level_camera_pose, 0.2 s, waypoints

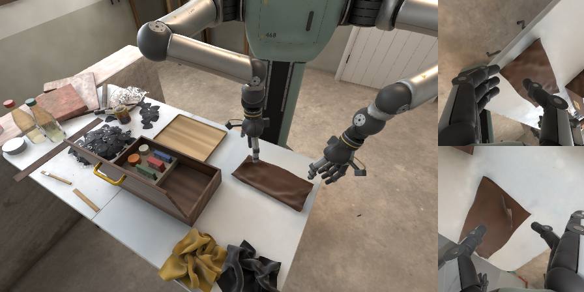R 96 667 573, 3 97 -23, -8 23 97, 80, tips 0 -54 145, 23 100 131, 0 44 147, -23 102 129. L 304 657 449, -34 94 -9, -90 -35 -24, 40, tips 0 30 145, 23 -28 147, 0 -28 147, -23 -28 147. Base. Camera 729, -3 74 67, 100 4 0
R524667393503597477492523597080t500500500i500500500m500500500r500500500 L576664362466594491410465476040t500500500i500500500m500500500r500500500 B500500500

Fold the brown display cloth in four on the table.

R524668393503598481492519598062t500509500i500502498m500488500
